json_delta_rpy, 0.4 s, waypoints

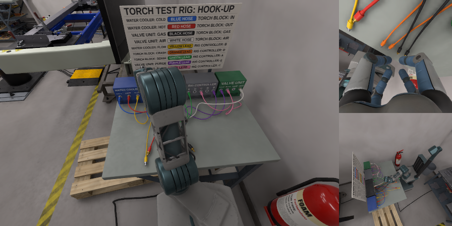R 394 87 124, -46 -26 -85, 3 -96 27, 34, tips 0 -26 157, 26 0 157, 0 26 157, -26 0 157. Base. Head -6 49. Camera 18 155 687, 66 -7 -75, -10 -100 0

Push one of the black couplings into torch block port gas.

{"arm": {"position": {"x": -45.2, "y": -42.6, "z": -45.7}, "rotation": {"roll": -12.1, "pitch": 3.4, "yaw": -16.8}, "thumb": {"thumb_x": 0.0, "thumb_y": -0.1, "thumb_z": 0.0}, "index": {"index_x": 0.3, "index_y": 0.0, "index_z": 0.1}, "middle": {"middle_x": 0.0, "middle_y": 0.1, "middle_z": 0.0}, "ring": {"ring_x": 0.0, "ring_y": 0.0, "ring_z": -0.1}}, "head": {"pan": -0.1, "tilt": 0.0}}
